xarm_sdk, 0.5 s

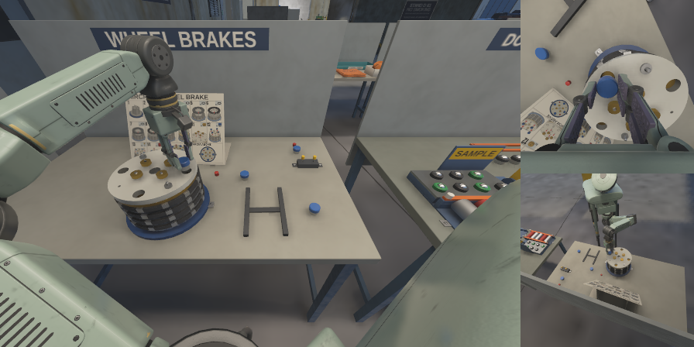R 709 -109 204, 0 0 -100, -29 96 0, 34. Base. Head -34 40. Camera 226 -48 509, 63 -43 -64, -56 -83 0
arm.set_servo_cartesian([708.9, -108.7, 203.9, -179.9, 0.1, -163.4])
arm.set_gripper_position(243)
base.move(0.0, 0.0, 0.0)
head.move(-34.3, 40.0)

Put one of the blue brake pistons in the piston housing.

arm.set_servo_cartesian([704.9, -109.2, 193.8, -179.8, 0.0, -163.4])
arm.set_gripper_position(175)
base.move(0.1, 0.2, 0.0)
